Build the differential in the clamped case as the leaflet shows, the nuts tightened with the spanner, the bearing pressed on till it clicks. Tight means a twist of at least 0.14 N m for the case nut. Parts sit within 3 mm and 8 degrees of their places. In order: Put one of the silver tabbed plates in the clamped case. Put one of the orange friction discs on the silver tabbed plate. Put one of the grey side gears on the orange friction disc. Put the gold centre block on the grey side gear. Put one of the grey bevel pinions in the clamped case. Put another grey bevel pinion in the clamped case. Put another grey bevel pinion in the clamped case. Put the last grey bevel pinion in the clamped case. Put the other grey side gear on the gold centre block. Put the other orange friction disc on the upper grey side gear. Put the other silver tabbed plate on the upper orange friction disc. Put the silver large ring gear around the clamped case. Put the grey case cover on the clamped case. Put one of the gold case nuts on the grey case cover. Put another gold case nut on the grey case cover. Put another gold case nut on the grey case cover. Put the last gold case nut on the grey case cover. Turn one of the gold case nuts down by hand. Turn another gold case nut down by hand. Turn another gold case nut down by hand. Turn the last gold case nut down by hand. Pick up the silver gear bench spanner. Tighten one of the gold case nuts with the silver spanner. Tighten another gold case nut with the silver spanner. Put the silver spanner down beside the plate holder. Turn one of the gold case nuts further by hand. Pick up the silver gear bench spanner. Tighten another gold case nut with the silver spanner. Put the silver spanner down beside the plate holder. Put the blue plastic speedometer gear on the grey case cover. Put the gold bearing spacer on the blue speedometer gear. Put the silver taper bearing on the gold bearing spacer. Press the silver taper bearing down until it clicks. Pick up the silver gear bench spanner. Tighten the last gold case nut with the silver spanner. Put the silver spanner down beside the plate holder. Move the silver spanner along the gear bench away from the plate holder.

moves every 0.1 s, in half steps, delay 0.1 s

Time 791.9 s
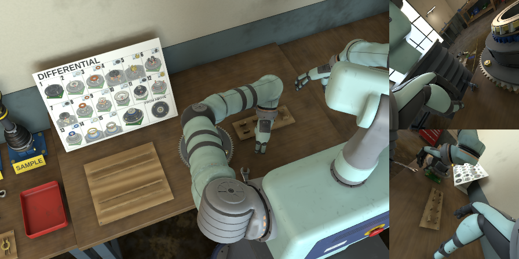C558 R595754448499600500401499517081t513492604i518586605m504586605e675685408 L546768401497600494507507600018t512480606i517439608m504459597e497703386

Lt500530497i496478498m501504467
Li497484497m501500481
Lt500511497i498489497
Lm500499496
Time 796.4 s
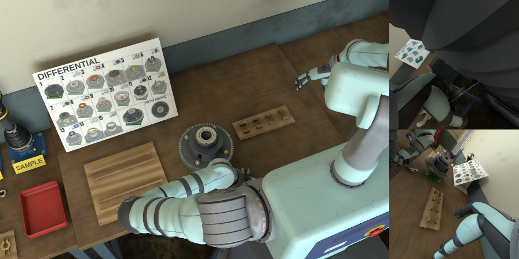C558 R595754448499600500401499517081t513492604i518586605m504586605e675685408 L538796373502600504401503486019t514483590i514439591m505463562e456730333

hold
Li500505500
Lt500498500i500505500
Lt500498500i500505500
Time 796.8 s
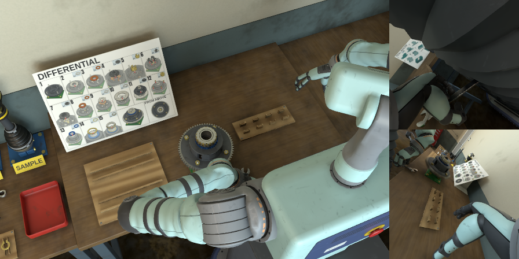C558 R595754448499600500401499517081t513492604i518586605m504586605e675685408 L538796373502600504401503486011t514478590i514445591m505463562e456730333

Lt500498500i500505500
Lt501497500i501505500
Lt501497500i501505500
Lt500497500i500505500
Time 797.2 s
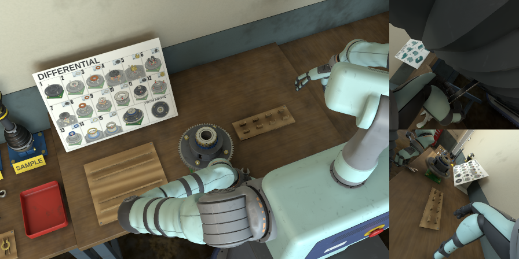C558 R595754448499600500401499517081t513492604i518586605m504586605e675685408 L538796373502600504401503486006t515475590i515450592m505463562e456730333

Lt500497500i500501500
Lt500500499i500501499
Lt500498498i501504497m500500497
hold
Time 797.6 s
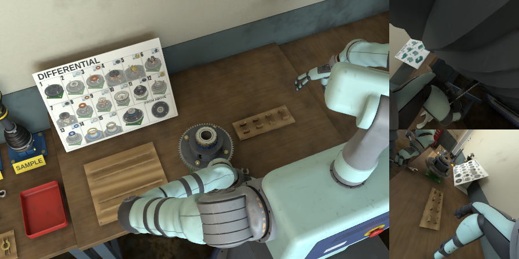C558 R595754448499600500401499517081t513492604i518586605m504586605e675685408 L538796373502600504401503486004t515475590i515451591m505463562e456730333

Lt500497499
Li500504499m500500497
Lt500497499
Lm500500497
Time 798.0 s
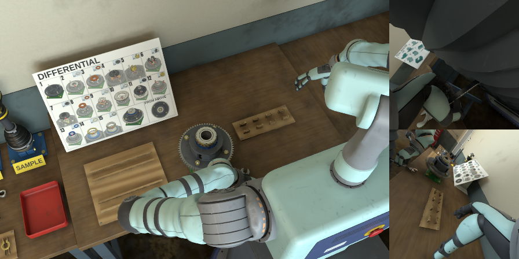C558 R595754448499600500401499517081t513492604i518586605m504586605e675685408 L538796373502600504401503486003t515474590i515452592m505463558e456730333

hold
Lm500500497
L500494503
L501488507
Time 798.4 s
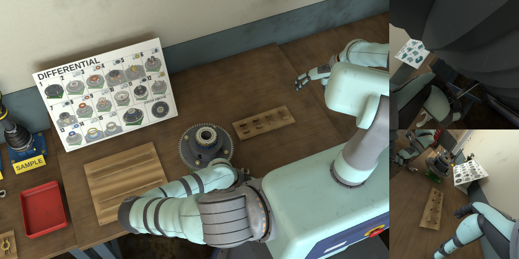C558 R595754448499600500401499517081t513492604i518586605m504586605e675685408 L538795373502600504401503486003t515474590i515452592m505463555e456730334

L501480510
L504474513
L509474522500496500500
L515478532500494500500e515506519
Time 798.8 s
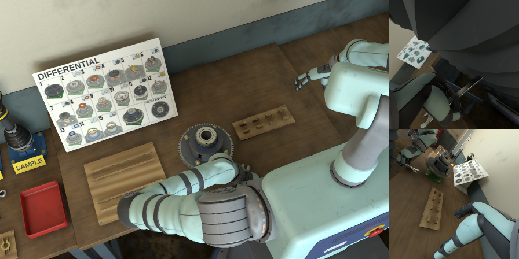C558 R595754448499600500401499517081t513492604i518586605m504586605e675685408 L540791377502600504401503485003t515474590i515452592m505463554e456728337

L521482538500494500500e520508525
L526484541
L532486544501506501500
L540486548503516500500
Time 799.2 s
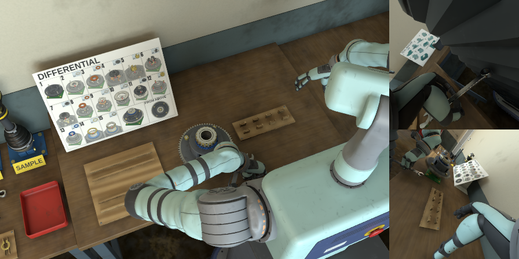C558 R595754448499600500401499517081t513492604i518586605m504586605e675685408 L545788386502600503401502485003t515474590i515452592m505463554e461729345

L547486552501524499500
L550486552500530500500
L543488545500534500500
L535490536501536499500
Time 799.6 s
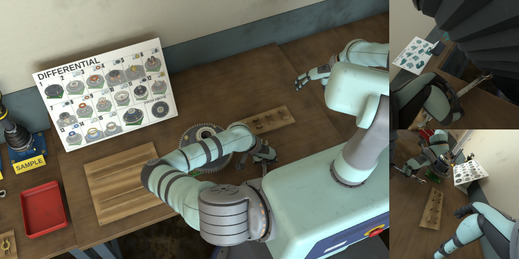C558 R595754448499600500401499517081t513492604i518586605m504586605e675685408 L555786398502600503400502507003t515474590i515452592m505463554e472726361

L527492527501536499500
L520494520500536500500
L516494518500536500500
L517494519501534499500
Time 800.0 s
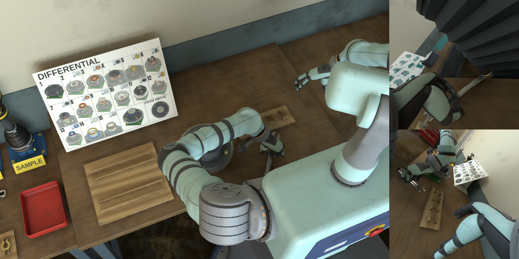C558 R595754448499600500401499517081t513492604i518586605m504586605e675685408 L561785403504600502406503534003t515474590i515452592m505463554e483723370

L517496519500534500500
L516496518501534501500
L516496515503532500500
L513498512501526499500
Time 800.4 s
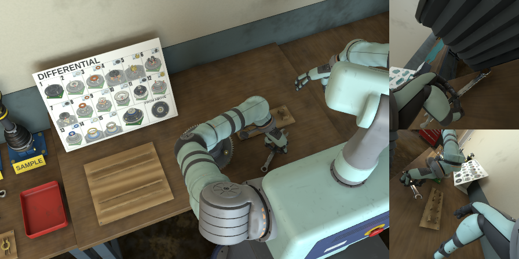C558 R595754448499600500401499517081t513492604i518586605m504586605e675685408 L565785408504600501418503557003t515474590i515452592m505463554e494721375

L509504510500520500500
L505512506501514501500
L503518503501508501500
L503522500500504500500
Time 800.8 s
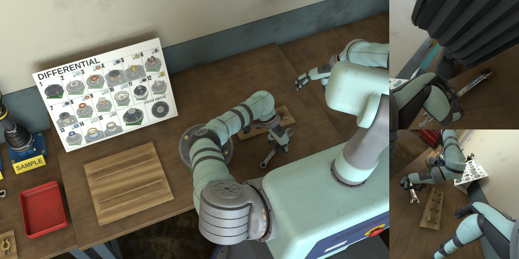C558 R595754448499600500401499517081t513492604i518586605m504586605e675685408 L566788410504600501425503566003t515474590i515452592m505463554e502721377

L501518499500502500500
L500512500501502501500
L501506499
hold
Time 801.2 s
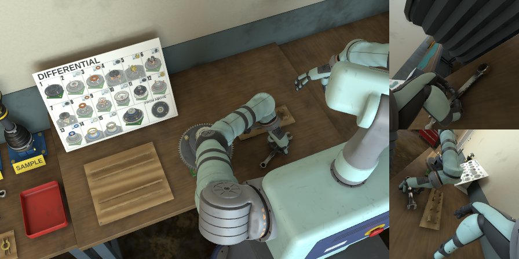C558 R595754448499600500401499517081t513492604i518586605m504586605e675685408 L567792410504600501426502567003t515474590i515452592m505463554e506722376

hold
L497496497
Lt501498500i501503498
Lt500501500i500499500
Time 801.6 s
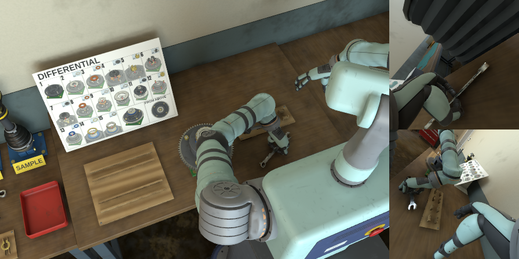C558 R595754448499600500401499517081t513492604i518586605m504586605e675685408 L567792410504600501426502567001t515472589i516454591m505463554e506722376

Lt500502500i500497501
Lt499503500i499496501
Lt499503500i499496501
Lt499503500i499496500
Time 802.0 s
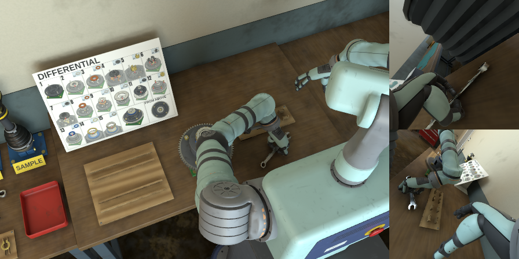C558 R595754448499600500401499517081t513492604i518586605m504586605e675685408 L567792410504600501426502567005t514475590i515451592m505463554e506722376

Lt500506501i499493500m500500501
Lt500510502i499489500m500500504
Lt500506501m500500505
Lt500502500m500500505
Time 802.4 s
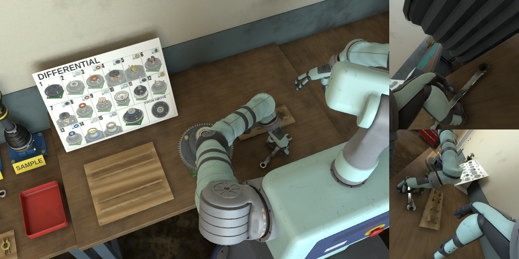C558 R595754448499600500401499517081t513492604i518586605m504586605e675685408 L567792410504600501426502567019t514484591i514440592m505464558e506722376

Lm500500504
Lm500500503
hold
hold
L499484499t499505500i499495500
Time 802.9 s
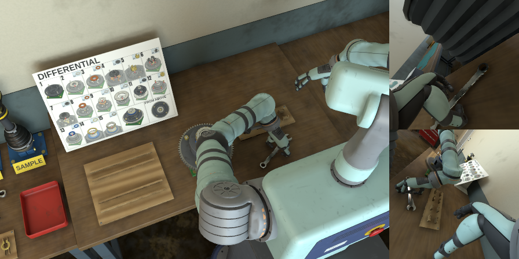C558 R595754448499600500401499517081t513492604i518586605m504586605e675685408 L567792410504600501426502567019t514483591i514438592m505464562e506722376

L499470499t499510503i499489503
L497458497t499514508i499485509
L497450497t500514512i500489511
L492444497
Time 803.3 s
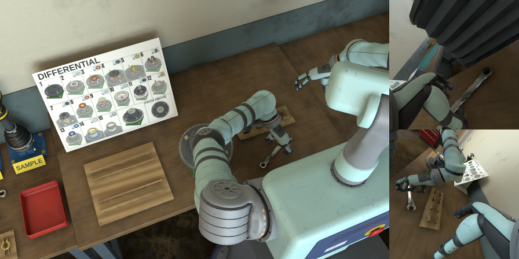C558 R595754448499600500401499517081t513492604i518586605m504586605e675685408 L567786410504600501426502567037t513494597i513425599m505464562e501720378

L488440495i500497504
L478426493499500501500t500502501
L466412492498500504500e448450517
L459408491e447442515
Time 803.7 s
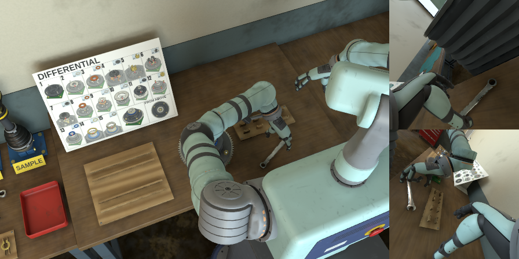C558 R595754448499600500401499517081t513492604i518586605m504586605e675685408 L563771410503600501426501567047t513501603i513420605m505464562e491712381

L454410490498500504500
L443416487
L434426484
L429436483
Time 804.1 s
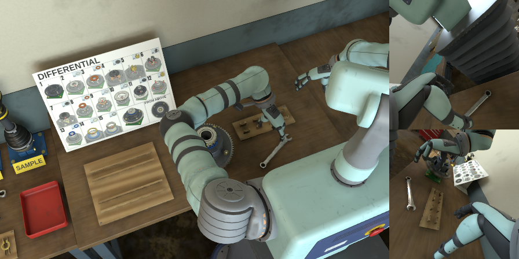C558 R595754448499600500401499517081t513492604i518586605m504586605e675685408 L552753408500600501426499567048t513502603i513420605m505464562e477700380

L426448483
L444462486
L465476491
L482488495
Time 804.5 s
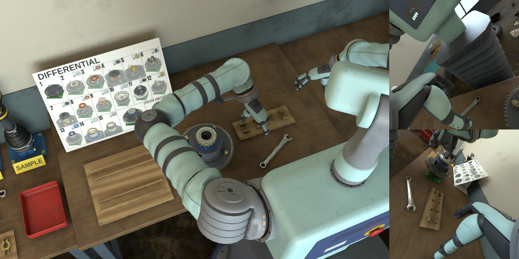C558 R594754448499600500401499517081t513492604i518586605m504586605e675685408 L539743405501600501426500567048t513502603i513420605m505464562e467695376

L495494497499502501500
hold
hold
hold
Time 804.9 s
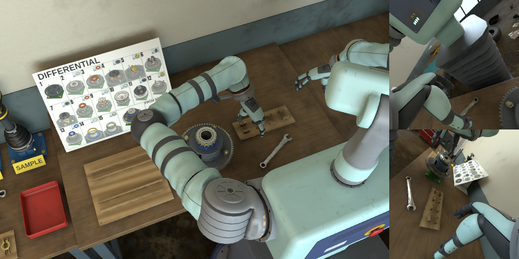C558 R595754448499600500401499517081t513492604i518586605m504586605e675685408 L538742405500600500426500567048t513502603i513420605m505464562e467694376

L494496500505502503500
L491494502512506505500
L487492506522512507500
L484490509531516510500
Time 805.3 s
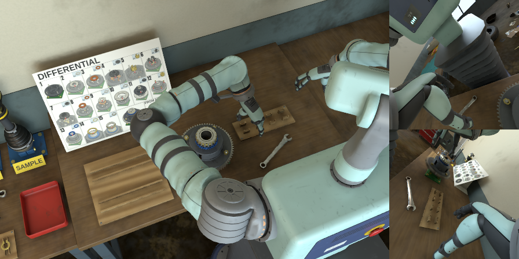C558 R595754448499600500401499517081t513492604i518586605m504586605e675685408 L536741406497600507429493570048t513502603i513420605m505464562e466693376

L481490509533518513500
L480490510533518513500
L479488513535518512500
L481490512532516512500
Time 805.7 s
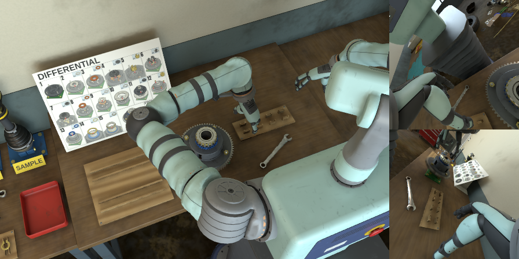C558 R595754448499600500401499517081t513492604i518586605m504586605e675685408 L532740409491594532440469574048t513502603i513420605m505464562e463690375

L485492508525514510500
L490494504517510507500
L494496500508504503500
hold
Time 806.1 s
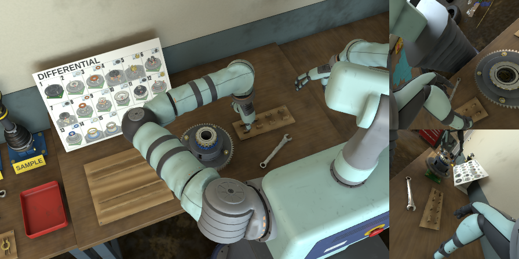C558 R595754448499600500401499517081t513492604i518586605m504586605e675685408 L530738412489587548449453572048t513502603i513420605m505464562e462689374

L499496499
hold
hold
hold
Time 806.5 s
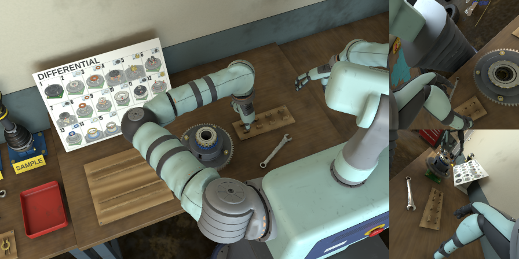C558 R595754448499600500401499517081t513492604i518586605m504586605e675685408 L529738412489587548449453572048t513502603i513420605m505464562e462689374

hold
hold
hold
hold
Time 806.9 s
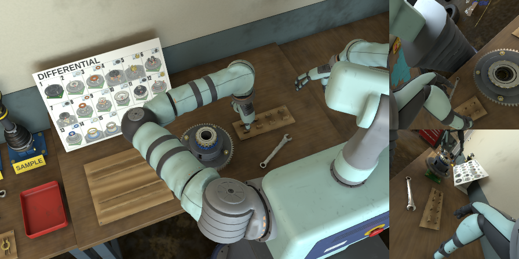C558 R595754448499600500401499517081t513492604i518586605m504586605e675685408 L529738412489587548449453572048t513502603i513420605m505464562e462689374

hold
hold
hold
hold
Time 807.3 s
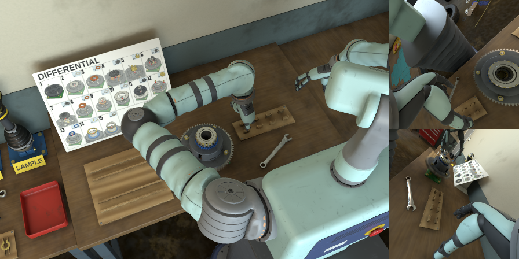C558 R595754448499600500401499517081t513492604i518586605m504586605e675685408 L529738412489587548449453572048t513502603i513420605m505464562e462689374

done
